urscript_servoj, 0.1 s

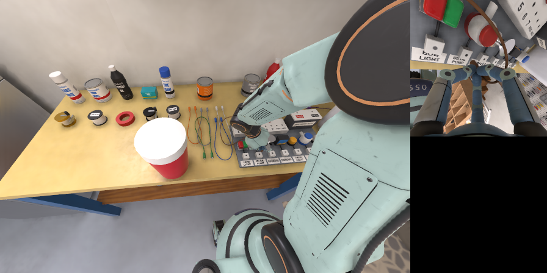R joints -9 13 134 -50 47 139, 337 -88 99, 1 -55 -83, 1 -83 55, 3, tips 0 -14 147, 8 0 142, -7 0 142. Torso joints 317. Base. Head -5 55. Camera 41 204 639, 57 -5 -82, -9 -100 0
servoj([-0.1499, 0.2230, 2.3360, -0.8719, 0.8161, 2.4208])
rq_move(249)
set_thumb([0.000, -0.014, 0.147])
set_index([0.008, 0.000, 0.142])
set_middle([-0.007, 0.000, 0.142])
set_torso([0.317])
set_base([0.000, 0.000, 0.0000])
set_head([-0.0856, 0.9584])

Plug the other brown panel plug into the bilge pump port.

servoj([-0.1497, 0.2242, 2.3360, -0.8730, 0.8167, 2.4232])
rq_move(254)
set_thumb([0.000, -0.008, 0.145])
set_index([-0.007, -0.004, 0.132])
set_middle([0.008, -0.004, 0.132])
